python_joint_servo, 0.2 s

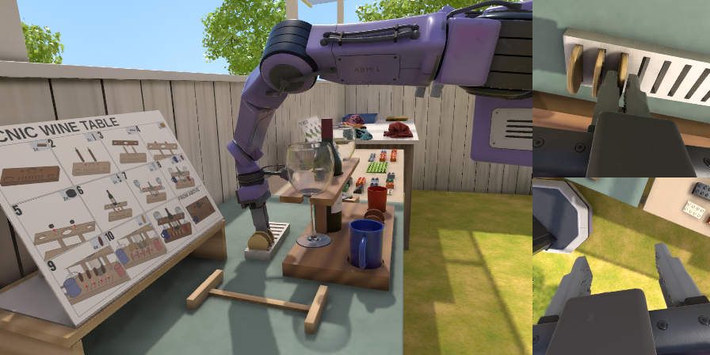R joints 153 74 46 117 -30 -106 13, 430 -297 1125, 10 18 -98, 87 -50 -1, 70. L joints 99 34 42 70 -36 -70 71, 556 287 813, -14 -9 -99, 54 -84 0, 11. Torso joints 771. Base. Camera -105 809 1153, 75 -62 -24, -64 -76 -5
right.servo_j([2.671, 1.287, 0.800, 2.043, -0.530, -1.852, 0.219])
right.gripper.move(0.070)
left.servo_j([1.735, 0.599, 0.728, 1.228, -0.620, -1.224, 1.236])
left.gripper.move(0.011)
torso.move(0.771)
base.move(0.000, 0.000, 0.000)

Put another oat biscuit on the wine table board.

left.servo_j([1.732, 0.596, 0.731, 1.221, -0.613, -1.231, 1.234])
left.gripper.move(0.008)
